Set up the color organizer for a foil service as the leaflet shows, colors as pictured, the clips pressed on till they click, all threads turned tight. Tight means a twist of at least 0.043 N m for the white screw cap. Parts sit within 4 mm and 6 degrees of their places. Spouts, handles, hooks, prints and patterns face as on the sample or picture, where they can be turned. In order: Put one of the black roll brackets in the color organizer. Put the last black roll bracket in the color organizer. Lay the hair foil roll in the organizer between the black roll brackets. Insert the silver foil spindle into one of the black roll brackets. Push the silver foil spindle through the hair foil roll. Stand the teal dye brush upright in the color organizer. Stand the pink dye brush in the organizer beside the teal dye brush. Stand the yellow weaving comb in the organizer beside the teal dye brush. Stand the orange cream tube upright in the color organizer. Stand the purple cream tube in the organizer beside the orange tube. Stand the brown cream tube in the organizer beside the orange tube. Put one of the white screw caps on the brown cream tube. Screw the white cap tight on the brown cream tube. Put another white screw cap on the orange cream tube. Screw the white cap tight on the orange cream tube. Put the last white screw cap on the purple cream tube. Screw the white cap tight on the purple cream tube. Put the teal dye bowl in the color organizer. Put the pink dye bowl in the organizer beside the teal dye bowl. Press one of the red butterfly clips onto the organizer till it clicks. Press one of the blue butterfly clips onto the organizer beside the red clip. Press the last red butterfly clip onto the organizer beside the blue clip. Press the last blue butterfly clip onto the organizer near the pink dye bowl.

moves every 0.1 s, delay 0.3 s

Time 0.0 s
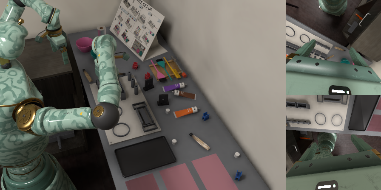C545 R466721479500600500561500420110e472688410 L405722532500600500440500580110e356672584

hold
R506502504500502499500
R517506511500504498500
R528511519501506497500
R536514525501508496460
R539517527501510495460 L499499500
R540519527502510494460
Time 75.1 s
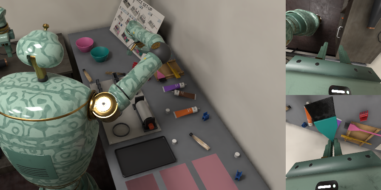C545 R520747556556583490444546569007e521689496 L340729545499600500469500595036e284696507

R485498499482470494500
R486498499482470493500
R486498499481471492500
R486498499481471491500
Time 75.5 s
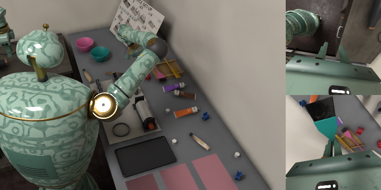C545 R514746555564577499426562525007e517684497 L340729545499600500469500595036e284696507

R486498499480472491500
R485498499479473491500
R485499498479474490500
R485499498478474489500
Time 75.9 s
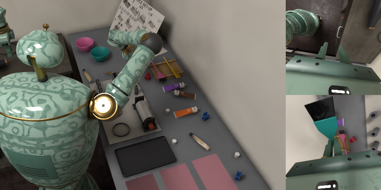C545 R508745555572569507434571476007e511679499 L340729545499600500469500595036e284696507

R486498499478475488500
R486498499477476487500
R485498499477477487500
R485498499476477486500
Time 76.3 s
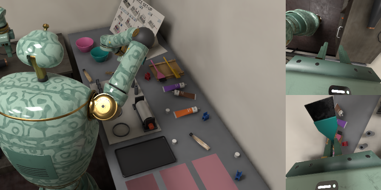C545 R502745555578561515462565434007e503674501 L340729545499600500469500595036e284696507

R485498499476478485500
R485498499475479485500e473495506
R486499498476481485500
R488504498479484486500
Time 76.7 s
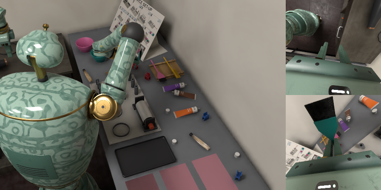C545 R496744555583551523500542409007e493670504 L340729545499600500469500595036e284696507

R490509499483487489500
R494508500490493494500
R498503500497497498500
hold
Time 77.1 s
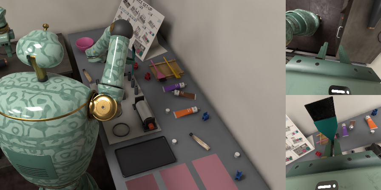C545 R490745554586542530529507405007e482668506 L340729545499600500469500595036e284696507

hold
R501502499500501500500
R502505499500501499500
R502508499
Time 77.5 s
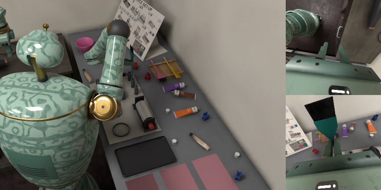C545 R490747554586541531534501406007e478669507 L340729545499600500469500595036e284696507

R501510499
R500516499
R500522500
R500526500e502522513
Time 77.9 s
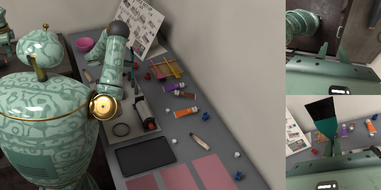C545 R490750554587540530533501406007e478671508 L340729545499600500469500595036e284696507

R500525499e505522512
R500518499e505518509
R500509499
R499504499
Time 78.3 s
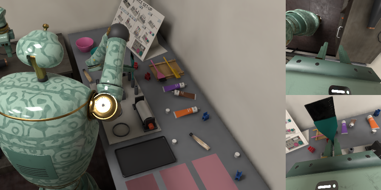C545 R490759554587540530533501406007e477677513 L340729545499600500469500595036e284696507

hold
R500500500
hold
R500499500500500500517
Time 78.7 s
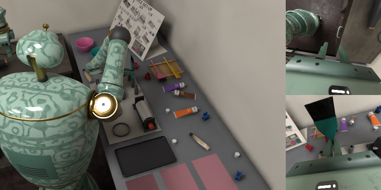C545 R490763554586540531533501406007e479682515 L340729545499600500469500595036e284696507

hold
hold
hold
hold
hold
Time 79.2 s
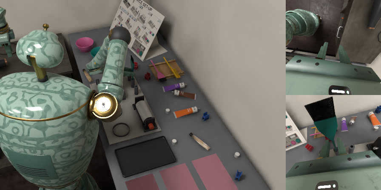C545 R490763554586540531533501406024e479682515 L340729545499600500469500595036e284696507

hold
R495497497
R489494495
R481490493
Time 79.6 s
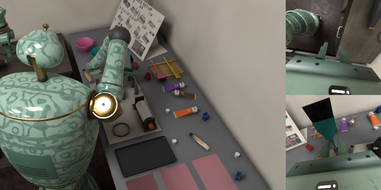C545 R490763554586540531533501406024e478682515 L340729545499600500469500595036e284696507

R477486491
R479477492502500501500
R485466495503501503500
R494455499504500504500
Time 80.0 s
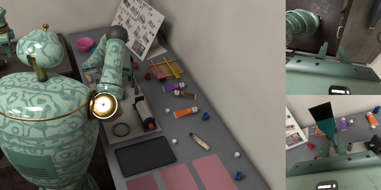C545 R484760552586540531533501406024e476680515 L340729545499600500469500595036e284696507

R502448503506500505500
R509449507510500509500e530470469
R513453510514501513500e539477469
R517467513517502516500e545490475
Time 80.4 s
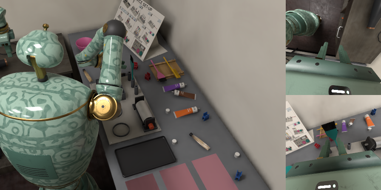C545 R479745551585542533533506406024e474670509 L340729545499600500469500595036e284696507

R519482515519502519503e547501480
R519493517519502521500e550511484
R519496517519503522500
R519498516518504523500
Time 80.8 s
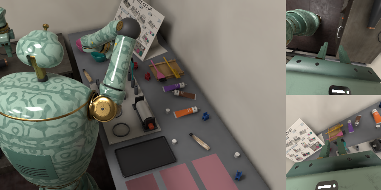C545 R485728555576551541528532409024e489661496 L340728545499600500469500595036e284696507

R519500515517504524500
R518504515515504525500
R518509516514505525500
R518514516513506525500
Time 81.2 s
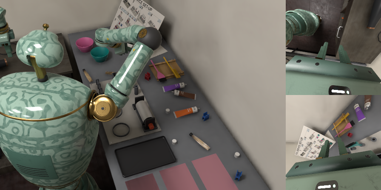C545 R493727563560561553508561421027e509667490 L340729545499600500469500595036e284696507

R518516515512506526500
R518518515511506527500
R518518515509506527500
R518520515508506527500
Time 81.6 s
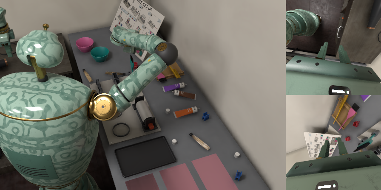C545 R501731569540568561477573435027e526680484 L340729545499600500469500595036e284696507

R518523515507507528500
R518532514505507528500
R517541514504507528500
R516547514502506528500
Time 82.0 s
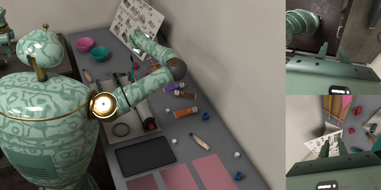C545 R508739576519571568445565447027e536695478 L340729545499600500469500595036e284696507

R517549514501506528500
R517550514500506528500
R516548513499506527500
R514542511498505523500
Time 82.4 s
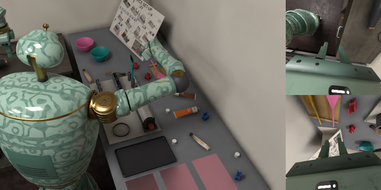C545 R515754581499572570421542456027e540708475 L340729545499600500469500595036e284696507

R511533509498504519500
R504519505499502511500
R500506502500501504500
R499499500
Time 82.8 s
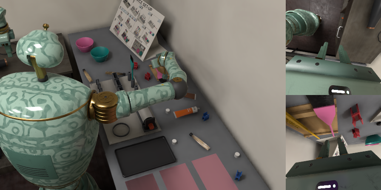C545 R522775587476568569407505463027e539721478 L340729545499600500469500595036e284696507

hold
R499502500
R498509500
R498517500500500499500
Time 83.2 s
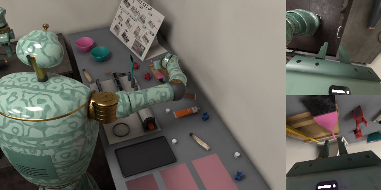C545 R523778588473567569407499464027e538725479 L340728545499600500469500595036e284696507

R498521500
R499520500
R500512500
hold
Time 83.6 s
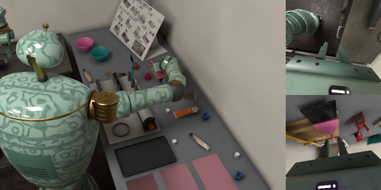C545 R522782589473567569407499464027e537726480 L340729545499600500469500595036e284696507

hold
R500499499500501500473
hold
hold
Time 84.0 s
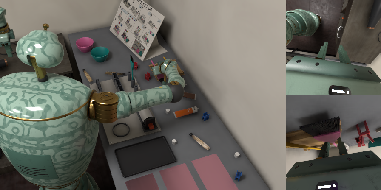C545 R522788589473567569407499464027e536729481 L340729545499600500469500595036e284696507

hold
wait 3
R500491500
R500480500e503486498
R500465500
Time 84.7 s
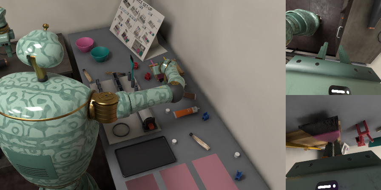C545 R522787589474567569406499465007e537729481 L340729545499600500469500595036e284696507

R499455499500499499500
R496451497500497494500
R491452496500496488500
R486459494499493480500
